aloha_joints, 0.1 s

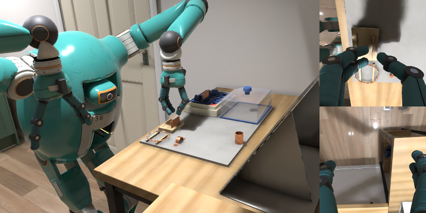R joints -4 114 49 133 -61 89 147, 311 -295 161, 0 0 -100, 0 100 0, 126, tips 0 -75 146, 12 74 147, -12 74 147. L joints 132 62 -99 125 -74 70 85, 384 102 81, 0 0 -100, 100 -1 0, 13, tips 0 16 145, 12 -15 146, -12 -15 147. Torso joints 416. Base. Camera 878 -652 437, -56 75 -35, 82 57 -8
[2.302, 1.079, -1.731, 2.186, -1.285, 1.227, 1.477, 0.11, 0.000, 0.016, 0.145, 0.012, -0.015, 0.146, -0.012, -0.015, 0.147, -0.069, 1.987, 0.851, 2.318, -1.056, 1.557, 2.559, 1.00, 0.000, -0.075, 0.146, 0.012, 0.074, 0.147, -0.012, 0.074, 0.147, 0.416, 0.000, 0.000, 0.000]

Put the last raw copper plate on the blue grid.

[2.294, 1.076, -1.735, 2.187, -1.295, 1.220, 1.480, 0.11, 0.000, 0.016, 0.145, 0.012, -0.014, 0.146, -0.012, -0.014, 0.146, -0.069, 1.987, 0.851, 2.318, -1.056, 1.557, 2.559, 1.00, 0.000, -0.075, 0.146, 0.012, 0.074, 0.147, -0.012, 0.074, 0.147, 0.416, 0.000, 0.000, 0.000]
